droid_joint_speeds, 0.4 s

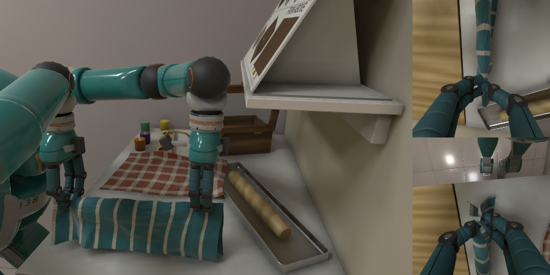R joints 116 56 -59 140 109 -99 19, 297 -105 934, 1 -8 -100, -4 100 -8, 0, tips 0 -6 147, 12 6 147, -12 5 148. L joints 124 21 -66 54 94 -96 -27, 572 -92 951, -1 -11 -99, -3 99 -11, 0, tips 0 8 145, 12 -3 146, -12 -2 146. Torso joints 378. Base. Camera 649 -545 1269, -15 92 -37, 99 17 2

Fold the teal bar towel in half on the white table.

[0.31, -0.56, -0.54, -0.31, -0.08, -0.01, 0.23, 1.00, 0.000, 0.000, 0.000, 0.000, 0.000, 0.000, 0.000, 0.000, 0.000, -0.43, 0.57, 0.17, 0.80, 0.01, 0.37, 0.10, 1.00, 0.000, 0.000, 0.000, 0.000, 0.000, 0.000, 0.000, 0.000, 0.000, -0.005, 0.000, 0.000, 0.000]
